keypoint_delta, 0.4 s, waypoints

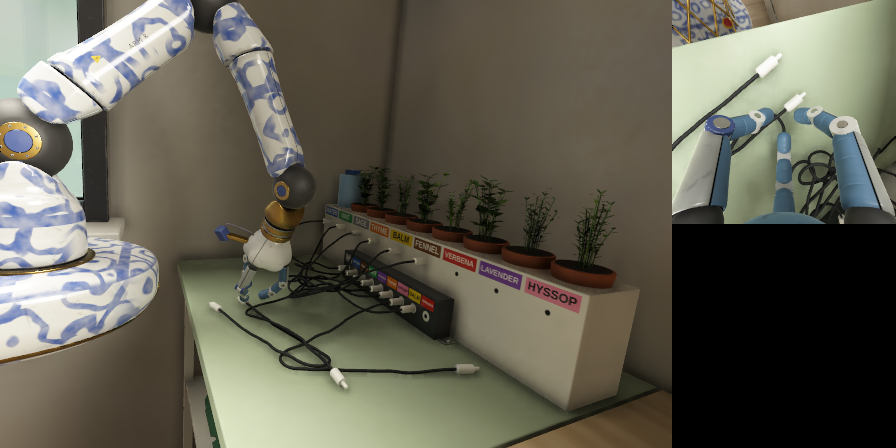R -147 277 743, -32 88 35, 40 -20 89, 28, tips 0 -22 146, 19 11 147, -19 11 146. Base. Camera 321, 1 17 99, 100 -8 0

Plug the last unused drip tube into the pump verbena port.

R493502510497502495500500503i501500500m499500500 B500500500
